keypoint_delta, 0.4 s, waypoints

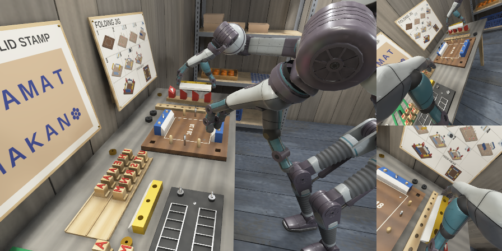R 40 343 990, -1 100 0, -98 -1 21, 119, tips 22 -27 144, 31 140 148, 6 139 151. L 125 268 380, 1 100 0, 63 -1 -78, 119, tips 21 35 140, 30 -151 139, 6 -151 141. Camera 479, 1 50 87, 100 -1 0

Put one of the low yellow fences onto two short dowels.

R499515410500500501499500498t496505502i499484505m500486503 L500500500500500500500500500t500500500i500500500m500500500
